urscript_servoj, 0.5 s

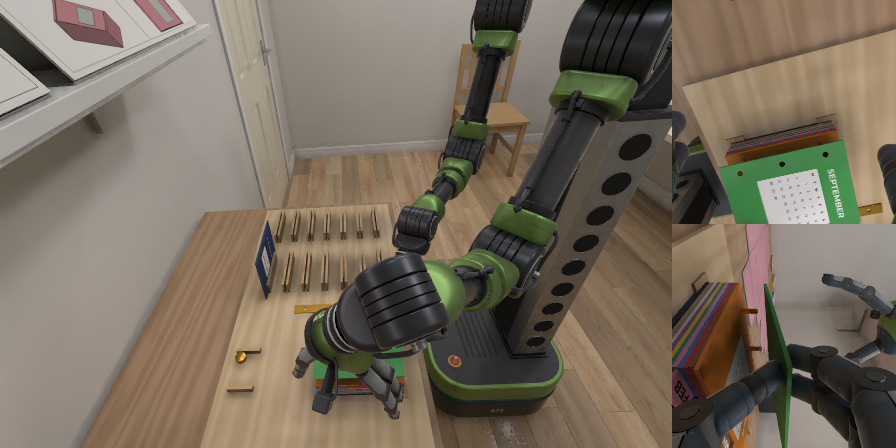R joints -57 18 76 6 -46 -16, 443 401 894, 38 93 -2, -9 6 99, 0, tips 0 -7 144, 12 8 146, -12 7 146. L joints 44 31 95 37 -103 132, 526 558 963, 0 -2 -100, 94 -35 0, 126, tips 0 75 145, 12 -74 147, -12 -74 147. Torso joints 583. Base. Camera 505 800 1452, 4 -79 -62, -100 0 -7
servoj([-0.9960, 0.3172, 1.3333, 0.1053, -0.7955, -0.2768]) # right
rq_move(255) # right
set_thumb([0.000, -0.007, 0.144]) # right
set_index([0.012, 0.008, 0.146]) # right
set_middle([-0.012, 0.007, 0.146]) # right
servoj([0.7659, 0.5344, 1.6525, 0.6477, -1.7931, 2.3027]) # left
rq_move(0) # left
set_thumb([0.000, 0.075, 0.145]) # left
set_index([0.012, -0.074, 0.147]) # left
set_middle([-0.012, -0.074, 0.147]) # left
set_torso([0.583])
set_base([0.000, 0.000, 0.0000])

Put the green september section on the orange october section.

servoj([-1.0007, 0.3207, 1.2990, 0.0796, -0.7775, -0.2699]) # right
set_thumb([0.000, 0.010, 0.135]) # right
set_index([0.012, -0.007, 0.139]) # right
set_middle([-0.012, -0.010, 0.137]) # right
set_base([0.000, 0.000, -0.0004])
